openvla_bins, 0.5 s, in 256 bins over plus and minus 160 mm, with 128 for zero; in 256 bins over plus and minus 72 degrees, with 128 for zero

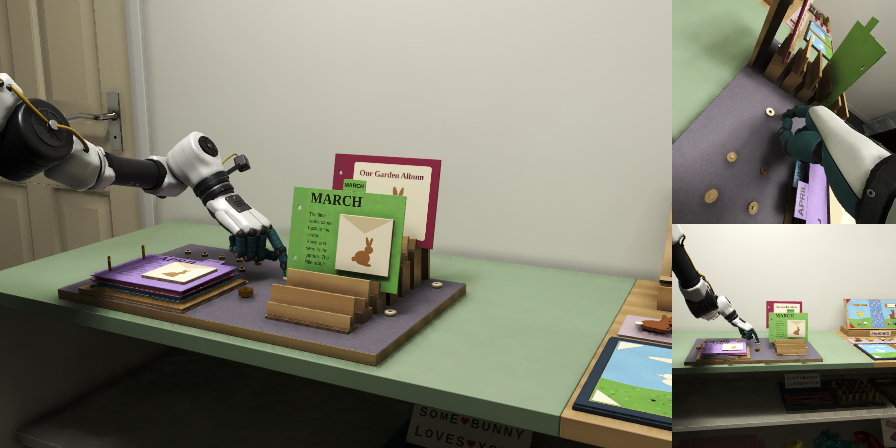R -143 80 1301, 4 97 25, 83 11 -55, 0, tips 33 78 94, 29 110 122, 5 40 64, -10 37 59, -22 37 54. Base. Camera 400, -1 -97 -23

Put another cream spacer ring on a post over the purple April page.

133 111 123 126 115 126 0 128 128 128 128 128 128 128 128 128 128 128 128 128 128 128 128 128 128
